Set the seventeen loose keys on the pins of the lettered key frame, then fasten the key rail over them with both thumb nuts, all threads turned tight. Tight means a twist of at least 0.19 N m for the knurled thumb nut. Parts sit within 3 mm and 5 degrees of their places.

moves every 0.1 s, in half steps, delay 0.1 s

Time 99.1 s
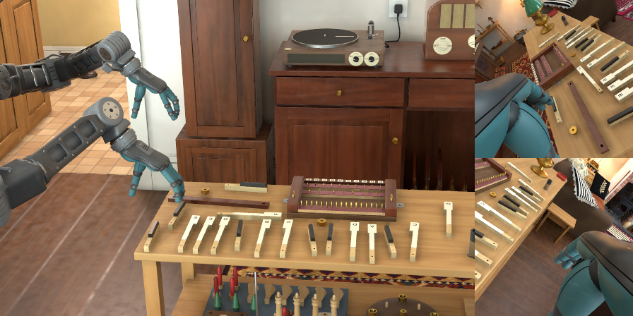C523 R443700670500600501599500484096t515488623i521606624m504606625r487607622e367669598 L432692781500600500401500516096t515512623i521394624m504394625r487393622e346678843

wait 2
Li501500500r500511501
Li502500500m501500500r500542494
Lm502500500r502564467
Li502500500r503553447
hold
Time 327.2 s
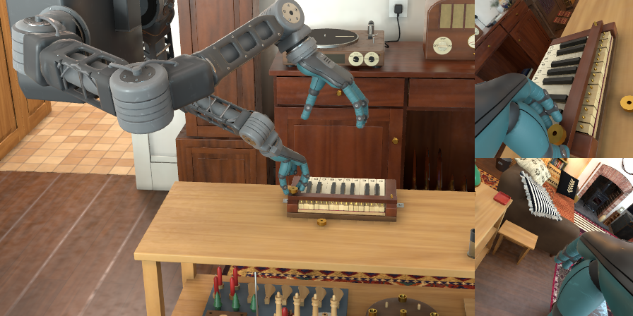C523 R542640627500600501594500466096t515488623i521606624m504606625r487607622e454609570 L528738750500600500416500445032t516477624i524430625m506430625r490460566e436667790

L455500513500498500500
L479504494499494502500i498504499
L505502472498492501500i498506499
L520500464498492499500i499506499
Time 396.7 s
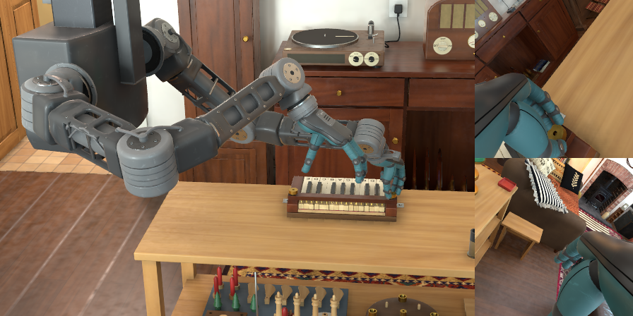C523 R542670627500600501594500466096t515488623i521606624m504606625r487607622e454639570 L594739738501600500438500421018t515468624i524436626m506434626r490460565e495690756

Lt505461479i496524490r500500497
Lt500467482m499525487r500500497
L492508500499502502500t501468481i497516493m498522490
L489510501501514504500t502469483i499514494m498520492r500500497
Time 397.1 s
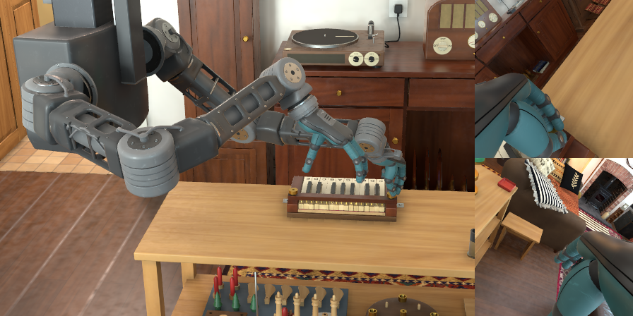C523 R542670627500600501594500466096t515488623i521606624m504606625r487607622e454639570 L596738738502600500438501421006t519461622i522444623m507436624r490460561e495689756

L487510501501524504500t501471485i499513494m498518493
L487512503501530502500t501475487i499508496m499517493r500499497e486504538
L489512503499532502500t499480491i498505498m499514495
L488512505499534502500t498484493i499504498m500512496r500499498
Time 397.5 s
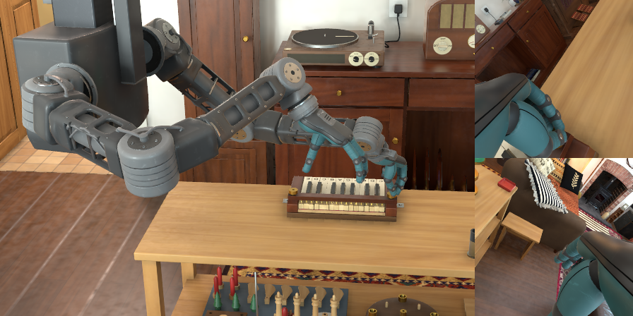C523 R542670626500600501594500466096t515488623i521606624m504606625r487607622e454639570 L596738738501600500428501431003t520460622i523447623m506436624r490459558e493690760

L489512503499532504500t496487495i499503499m500510497r500499499
L488512505501532504500t496490496i499502499m500509498
L491512504501532502500t495492497i499501500m500508498r500499499
L491512504499534502500t494493497m500507498
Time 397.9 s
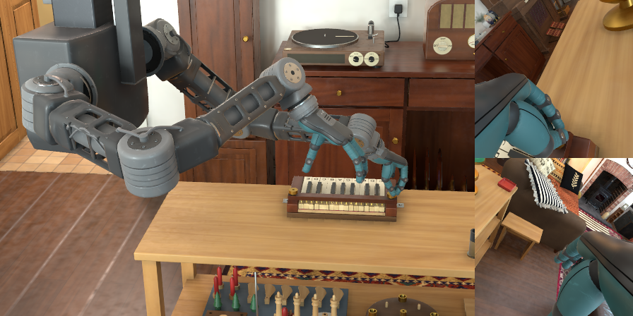C523 R542670627500600501594500466096t515488623i521606624m504606625r487607622e454639570 L595738738501600500414501449002t523459622i523446623m506438624r490458556e491690767

L489512503499532502500t494494497
L491512504499520502500t493493497i500502499
Lt493491496i500503498m500507497
L491512504501502504500t493494497i500502499m500506498
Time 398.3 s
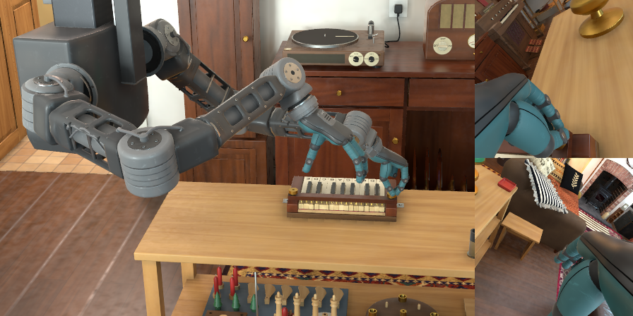C523 R542670627500600501594500466096t515488623i521606624m504606625r487607622e454639570 L595738738502600499405502468002t524459622i522445623m506438624r490457556e489689772

Lt493495498i500501500r500500501
L491512504t493494498
L491512504499502502500t493493497i500502499m500507498r500500502
L490512506501514502500t493492497i499503499
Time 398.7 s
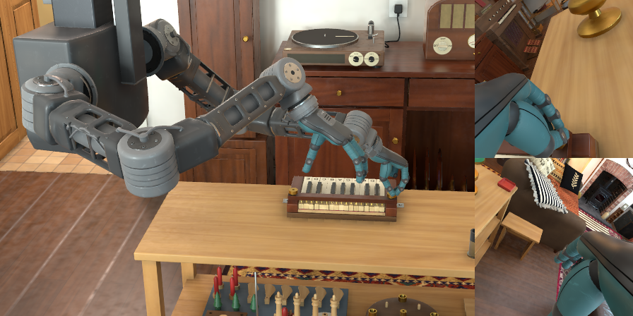C523 R542670626500600501594500466096t515488623i521606624m504606625r487607622e454639570 L595738738501600500405501468002t524459621i523445623m506438624r490457556e489689772

L489512510501528502500t493491496m500508497
L489512510501536502500t493490496i499504499
L489512510501538502500t493489495m500509497
L492512508501540502500
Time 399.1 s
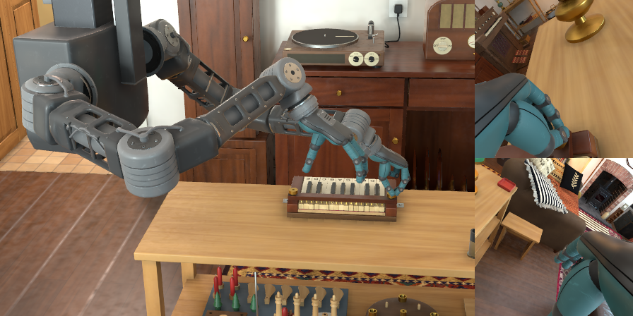C523 R542670626500600501594500466096t515488623i521606624m504606625r487607622e454639570 L595738738501600499401501484001t526457621i522445623m505438624r490457558e488688776

L492512508501540502500t492488495i499506498m501510497r500500499
L491512510501538502500
L492512508501536502500t491493497i499504498m501507497
L492512508501524502500t489498499i500502499m500505498
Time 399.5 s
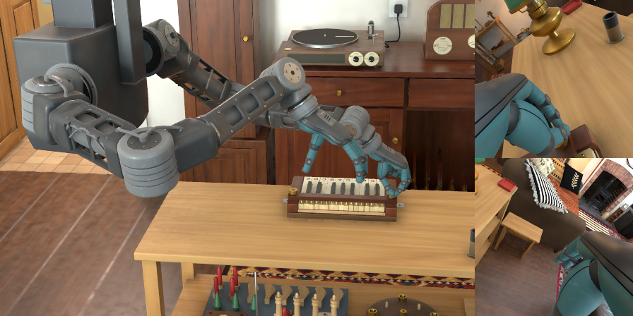C523 R542670626500600501594500466096t515488623i521606624m504606625r487607622e454639570 L595738738502600499401502511000t528455620i523445624m506440624r490457557e488685781

Lt488503501i500499500m500501500
Lt488508503i501497501m500499501r500501502
Lr500501503
Lt492509503r500501503
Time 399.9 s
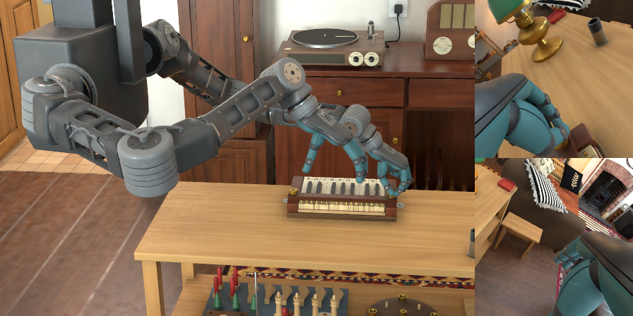C523 R542670626500600501594500466096t515488623i521606624m504606625r487607622e454639570 L595738738502600499402502521000t527455620i523443624m505441623r490458557e488684782

L491510512t491512504i500497501m501497502r500501503
Lt490518504i500492501m501493502r500501505
Lt489522505i500489501m501490502r500501505
L495508511t489521503i501490500m500491501r500501505
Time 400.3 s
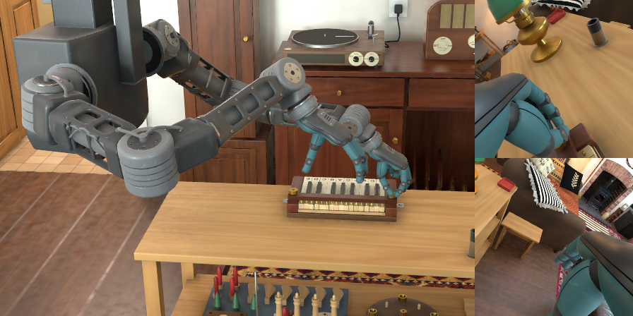C523 R542670626500600501594500466096t515488623i521606624m504606625r487607622e454639570 L595738738501600499402502522005t526458621i523439625m506437624r490459562e488684783

Lt491514501m500494500
Lt497504500m500498500r500500501
Lt499500500
Lt501498500m500501500
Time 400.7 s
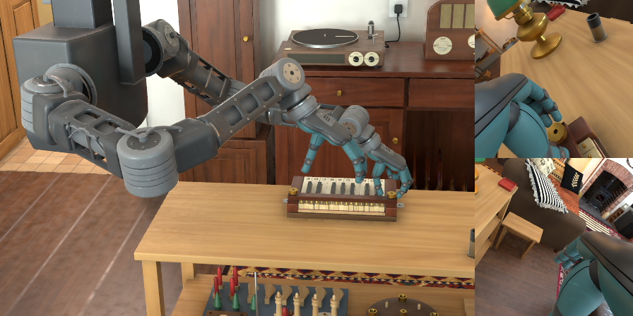C523 R542670627500600501594500466096t515488623i521606624m504606625r487607622e454639570 L594739739501600499402501521036t514480624i524429625m506428625r490460566e488684783

L499500502
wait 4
L499500502
hold
hold
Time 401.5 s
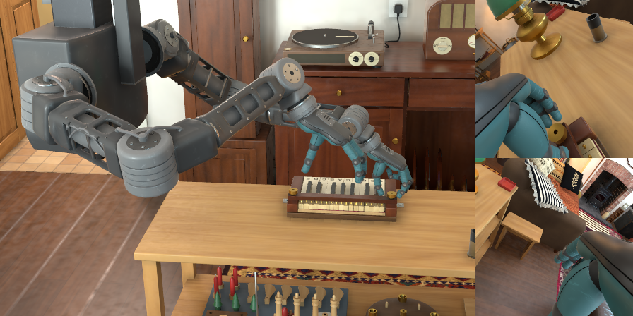C523 R542670626500600501594500466096t515488623i521606624m504606625r487607622e454639570 L594739739501600500402501521034t514478624i524429625m507429625r490460566e488684783

hold
L501500496500484500500t501498500i499501500m500501500
L500500494500468500500t501491499i499504500m500504499r500500498
L500500492500462500500t501496500i500501500m500502500r500500499
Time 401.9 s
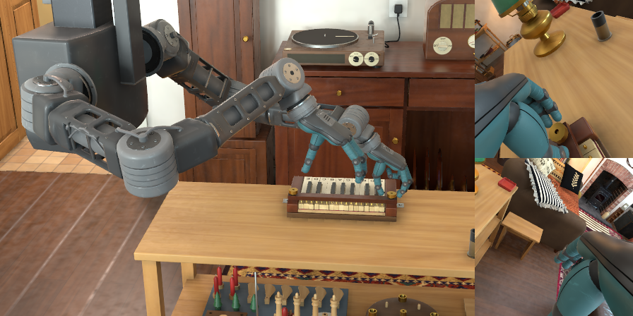C523 R542670627500600501594500466096t515488623i521606624m504606625r487607622e454639570 L594739739501600500401501514032t515477624i524429625m507429625r490460566e488684782

L499500496500462500500t500501500m500500501r500500501
L501498498500460500500m500498501r500500501
L500500500500460500500r500500501
L501500498500462500500e509508475
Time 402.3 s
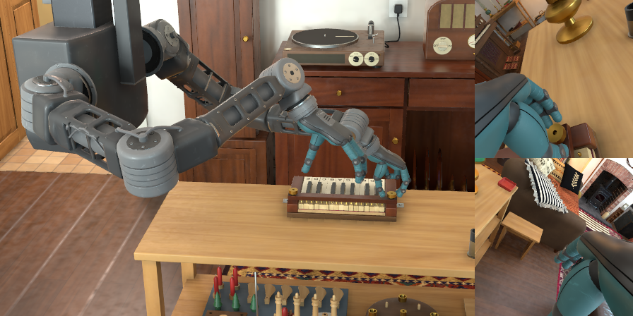C523 R542670627500600501594500466096t515488623i521606624m504606625r487607622e454639570 L594739739500600499401500486030t515476624i524430625m507430626r490460566e488688777

L502500499500462500500
L502500501502462501500
L501500498500462500500
L501500498500462500500
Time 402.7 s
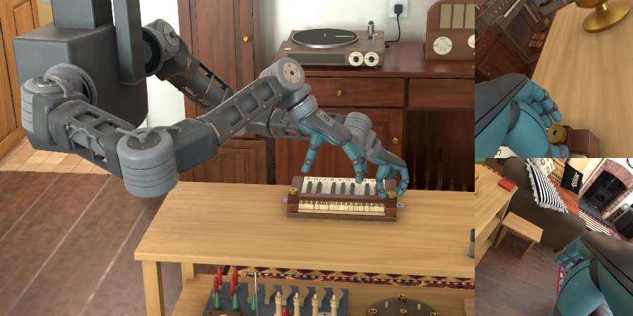C523 R542670627500600501594500466096t515488623i521606624m504606625r487607622e454639570 L594739739500600500409500460031t515476624i524430625m507429626r490460566e489690772

L502498501500462500500
L502500501502462501500
L501500498502462501500
L501500498500462500500
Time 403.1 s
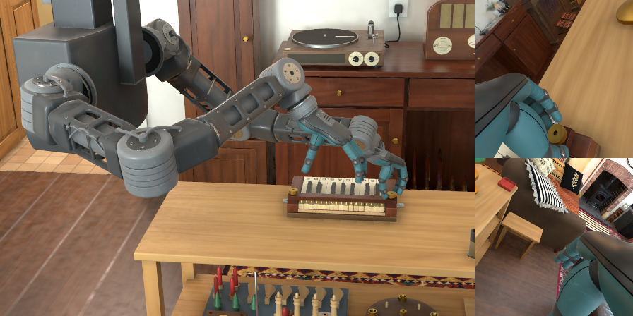C523 R542670627500600501594500466096t515488623i521606624m504606625r487607622e454639570 L594739738500600500423500436031t515476624i524430625m507429626r490460566e492690764

L501500498500464500500
L500500500500478500500
hold
hold
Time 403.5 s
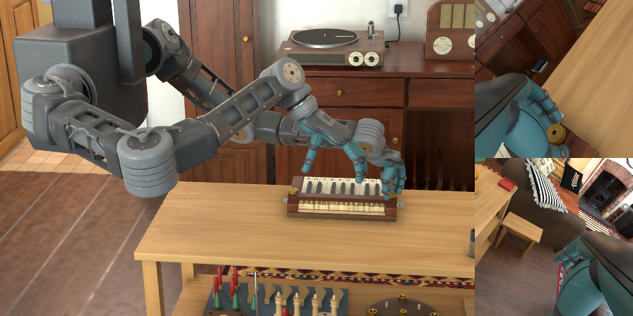C523 R542670626500600501594500466096t515488623i521606624m504606625r487607622e454639570 L594739738500600499438500422031t515476624i524430625m507429626r490460566e495690757

hold
L502500501500500500500t500495500i500505500m500507499
L503500503500498500500t500497500i500502500m500503499
Lt502483496i499508498m499509497r500500498
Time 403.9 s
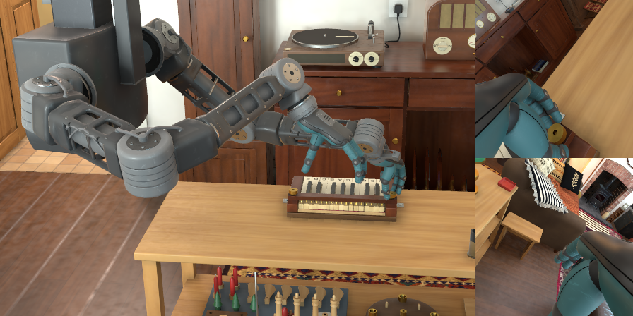C523 R542670626500600501594500466096t515488623i521606624m504606625r487607622e454639570 L594739738500600499438500422027t515474624i524432625m507432625r490460566e495690757

Lt500497500i500504500m500505500r499500500
Lt500503501m500503501r500500501
Lt500494499i500501500m500502499r500500501
L500500500t503475491i498509497m499510495r500499498
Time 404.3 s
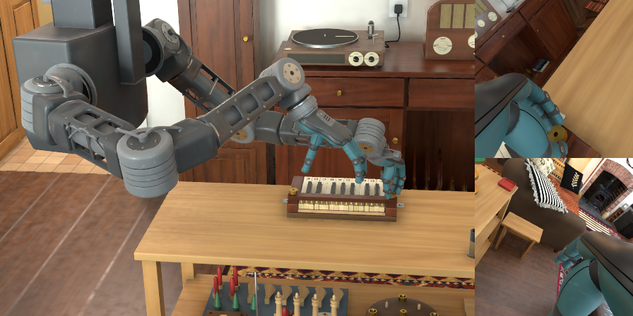C523 R542670627500600501594500466096t515488623i521606624m504606625r487607622e454639570 L595739739500600500438500421021t515472624i524436625m506436625r490460566e495689757

Lt503469487i498512495m499512494r500500497
Lt502476491i498510497m500510496r500500497
L499500502500502500500t502474489i498512495m500512494r500500497
L499500502500514500500t502473488i498513495m500514494r500500497
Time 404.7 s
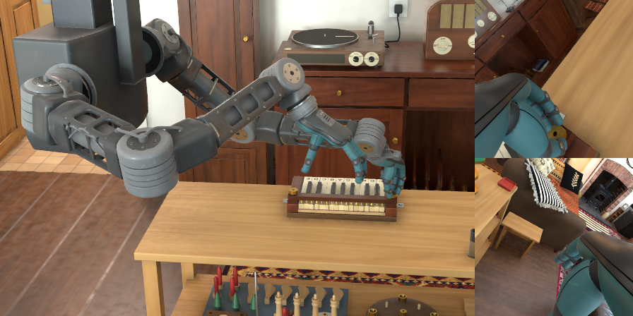C523 R542670626500600501594500466096t515488623i521606624m504606625r487607622e454639570 L595739738500600499438500421016t517468623i523437625m506436624r490460563e495689757

L499500502502526501500t502469485i498515494m500516492r500500497
L499500502502532501500t502466482i498517493m500518491r500500497
L499500502500532500500t501464481i497518493
L498506501500532500500t502469483i498513495r500499497
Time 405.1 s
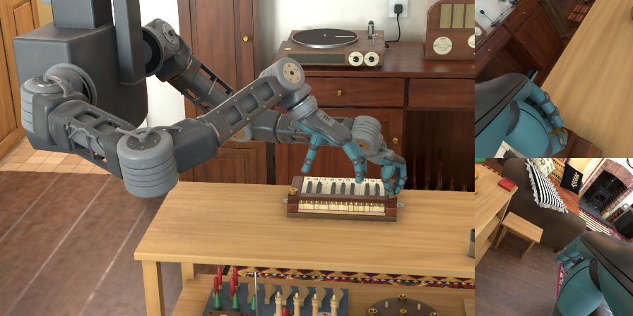C523 R542670627500600501594500466096t515488623i521606624m504606625r487607622e454639570 L595738739500600500425500433009t519463622i523441623m507437624r490459559e493690761

L498506501500534500500e488498536
L498506499500534500500
L498508499500534500500m498516492r500499499
L498508499500534500500
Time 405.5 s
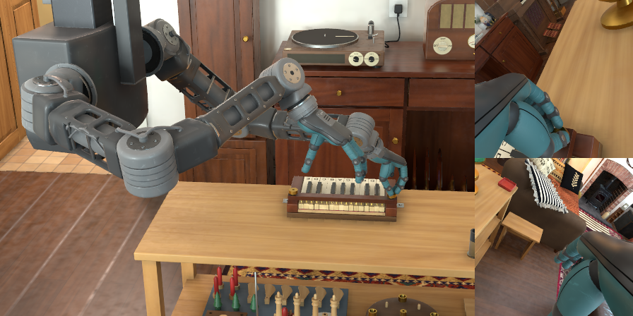C523 R542670627500600501594500466096t515488623i521606624m504606625r487607622e454639570 L595738739501600500412500452008t523463622i523441623m507438623r490459557e491690768

L496508499500532500500
L496508499500520500500
hold
L496508499501502502500t496471484m500514493r500499499
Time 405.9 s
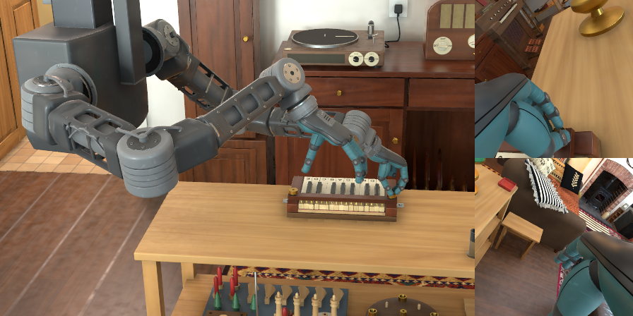C523 R542671627500600501594500466096t515488623i521606624m504606625r487607622e454639570 L595738739501600499405501468006t524462622i523442623m505439623r490458556e489689773

hold
hold
L496508501499516502500
L496508501499530502500
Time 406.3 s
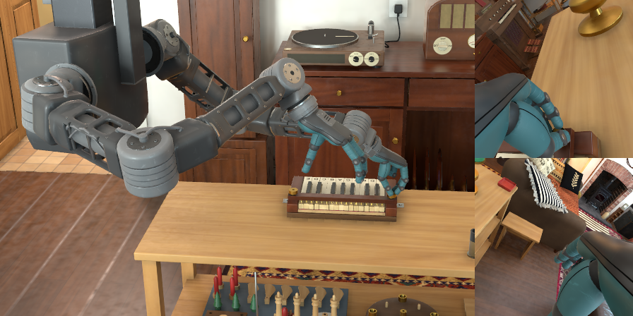C523 R542670626500600501594500466096t515488623i521606624m504606625r487607622e454639570 L595738739501600500405501469006t524462622i523442623m504439623r490457556e489689773

L495508503499536502500
L496508501501538502500
L496508501501540502500t495472485i499510496m501511494
L494508500501540502500
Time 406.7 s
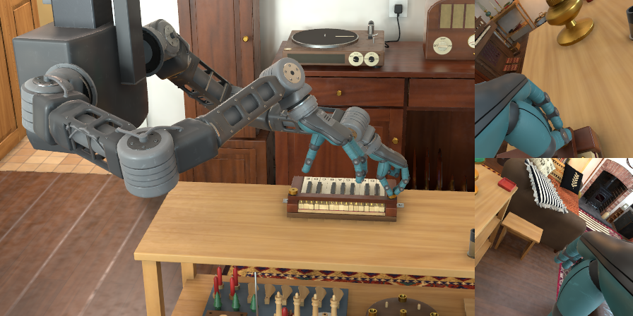C523 R542670627500600501594500466096t515488623i521606624m504606625r487607622e454639570 L595738739501600500400501494004t527461621i522442622m504442623r490457555e488687778

L494508500499540502500
L494508500499536502500t492474486
L494508500501524502500
Lt491476487i499509497m501508495
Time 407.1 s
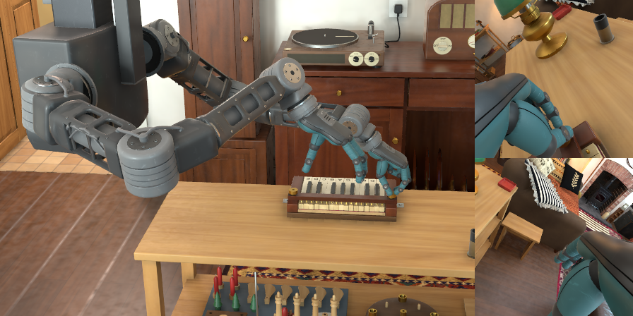C523 R542670627500600501594500466096t515488623i521606624m504606625r487607622e454639570 L595738740501600499402502519002t531459621i522442622m504443622r490457555e488685782

hold
Lt490477488m501507496
Lt493479490
Lt492487495i500504500m501503498r500501502
Lt490504501i501495502m501494501r500503506
Lt488517504i501489503m501487503r500501507
L494508498t487520504i502487503m501486503r500500507
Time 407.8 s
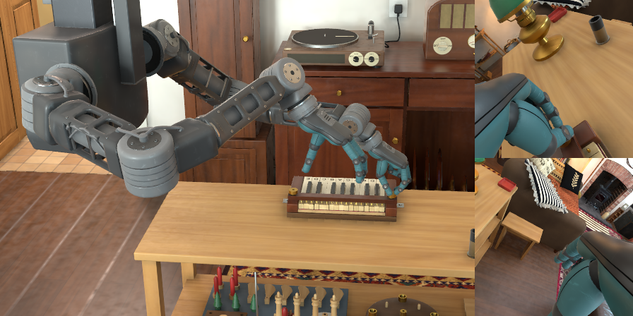C523 R542670627500600501594500466096t515488623i521606624m504606625r487607622e454639570 L595737740501600500402501521003t531459621i522441623m505442622r490458558e488684783

Lt487519503i502487503m501490503r500501506
L499502502t490510501i501495501m501497501
Lt496501500i500499500r500501502
Lt501497499i499502499
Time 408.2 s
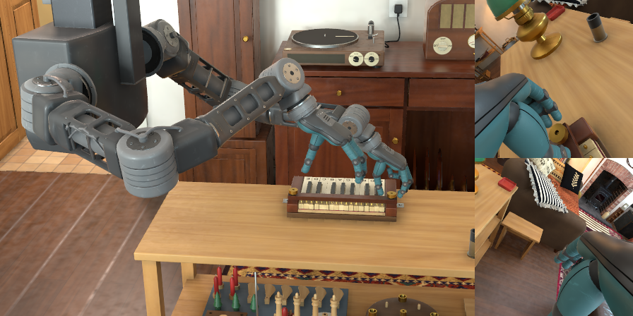C523 R542670627500600501594500466096t515488623i521606624m504606625r487607622e454639570 L594738740500600500402500521037t514480625i524427626m506428626r490460566e488684782

Lt502497500
Li500501500
L500500500500498500500i500499500m500501499
L501500498500484500500t501499500i500500501
L501500498500470500500i500501500m500501500
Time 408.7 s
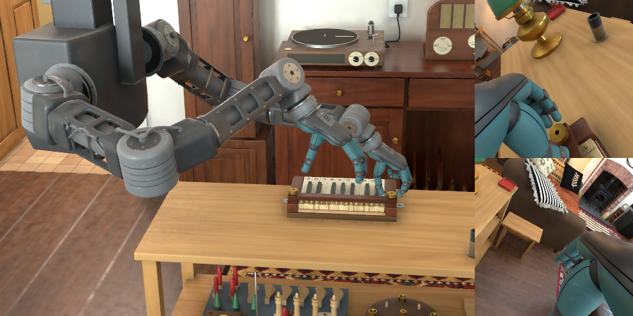C523 R542670627500600501594500466096t515488623i521606624m504606625r487607622e454639570 L594738740500600500402500520033t514478625i524429625m506429625r490460566e488684782

L501500496498462499500
L501500498500460500500
L500500500500460500500
L500498500501462498500e506508479
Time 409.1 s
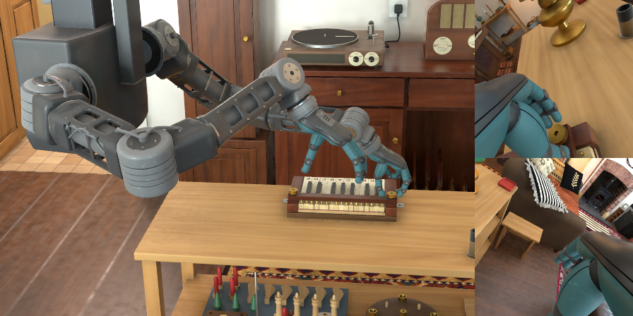C523 R542670627500600501594500466096t515488623i521606624m504606625r487607622e454639570 L594739739500600500400500493032t515477625i524430625m506430626r490460566e488687779

L501500498500462500500
L501500498500462500500
L501500498500462500500
L500500500502462501500
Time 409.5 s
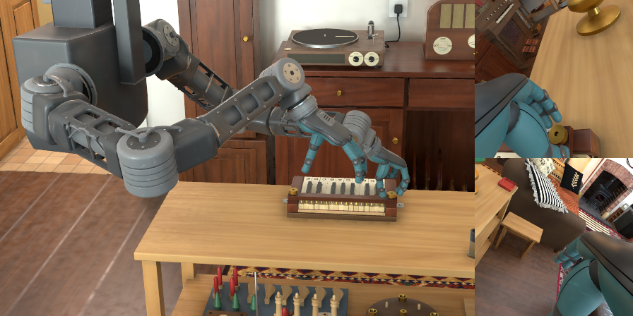C523 R542670626500600501594500466096t515488623i521606624m504606625r487607622e454639570 L594738739500600499406500466032t515477625i524430625m506430626r490460566e489689773

L502500501502462501500
L502500499500462500500
L501500498500462500500
L501500498500462500500
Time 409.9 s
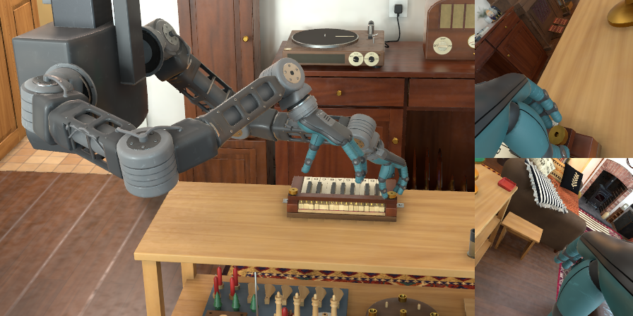C523 R542670626500600501594500466096t515488623i521606624m504606625r487607622e454639570 L595739739500600499419500442032t515477625i524430625m506430626r490460566e491690766

L501500498500462500500
L501500498500464500500
L500500500502478501500
L500498500502492501500
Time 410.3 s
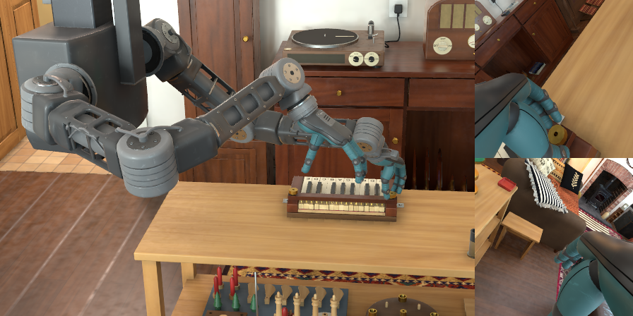C523 R542670626500600501594500466096t515488623i521606624m504606625r487607622e454639570 L595739738500600499437500423032t515477625i524430625m506430626r490460566e494690758

L499500502
hold
Lt500494500i500506500m500506500
Lt500495499i500503500m500502499
L500498500t501481495i499508498m500509497r500500498
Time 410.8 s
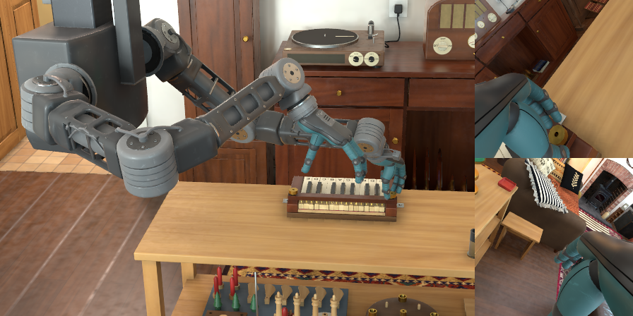C523 R542670626500600501594500466096t515488623i521606624m504606625r487607622e454639570 L595739739500600500438500422030t515476625i524431625m506431626r490460566e495689757

L500498500500498500500t500496500i500505500m500505500r500500499
Lt500504501m500503501r501500500
L502500501t500498500i500501500m500501500
Lt500495498r500500499
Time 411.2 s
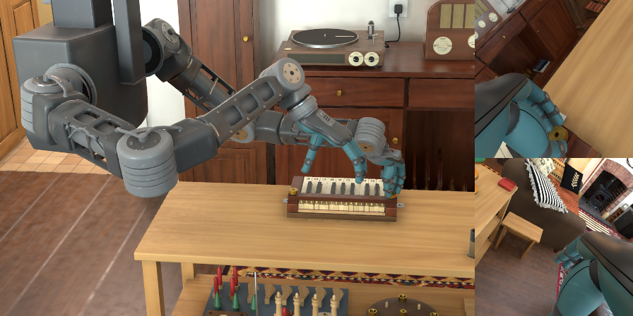C523 R542670626500600501594500466096t515488623i521606624m504606625r487607622e454639570 L595738739500600500438500421019t515471624i524437626m506436626r490460565e495689757

Lt500490498i500502499m500502499
Lr499500498
Lt500494499m500504499
L500502500500502500500
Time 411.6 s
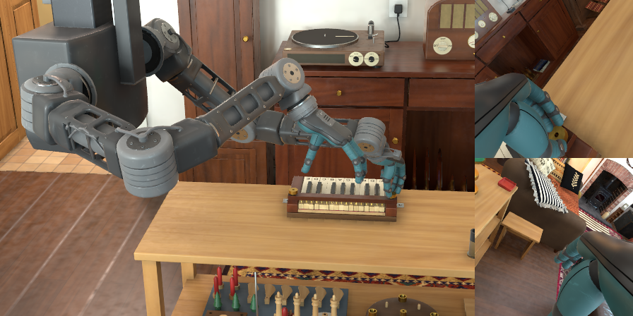C523 R542670626500600501594500466096t515488623i521606624m504606625r487607622e454639570 L595738739500600500438500421017t515469624i524437625m506436625r490460564e495689757

L500502500500514500500t501494499
L500502500500526500500
L498502501500532500500
L498502499500532500500
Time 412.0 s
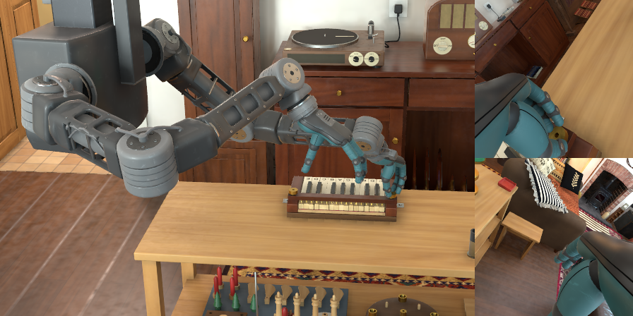C523 R542671627500600501594500466096t515488623i521606624m504606625r487607622e454639570 L595738739500600500429500429017t516469624i524437625m506437625r490460564e494690759

L500502500500532500500e488498538
L500502500500534500500
L499504502500534500500
L498504499500534500500t498494498
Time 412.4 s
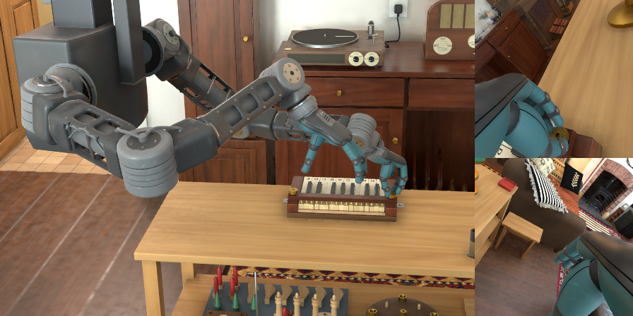C523 R542670627500600501594500466096t515488623i521606624m504606625r487607622e454639570 L595738739500600500415500447015t517468624i524438625m506437624r490460564e492690766

L498504499500532500500
L498506499499530502500
L498506499498520501500
hold
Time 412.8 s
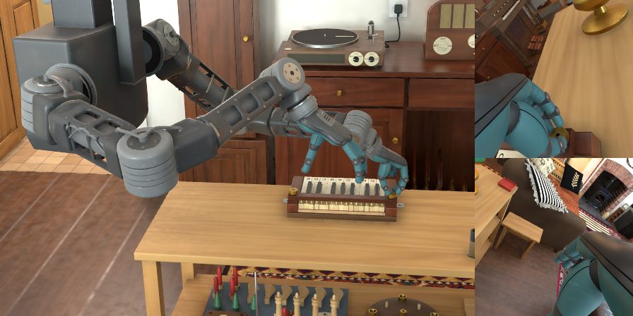C523 R542670627500600501594500466096t515488623i521606624m504606625r487607622e454639570 L595737739500600500406500467012t517465623i524439625m506438624r490460564e490689772

L498506501500502500500
hold
L498506499500502500500
L498506499500514500500
L498506501500528500500
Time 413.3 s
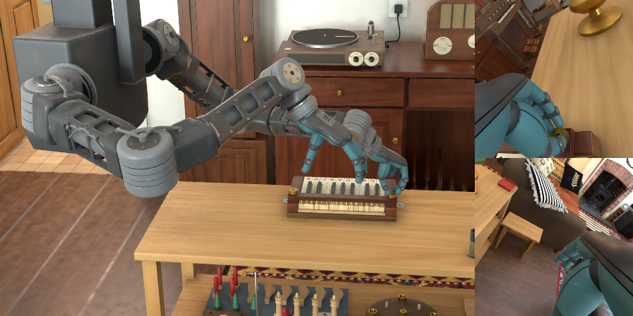C523 R542670626500600501594500466096t515488623i521606624m504606625r487607622e454639570 L595737739500600500405500469011t516465623i524439625m506438624r490460564e489689773

L498506501500536500500
L497506503502538501500t499497499i499502499m500502499r500499499
L498508501502538501500t499496499m500503499
L497508503500540500500t498495499i499503500
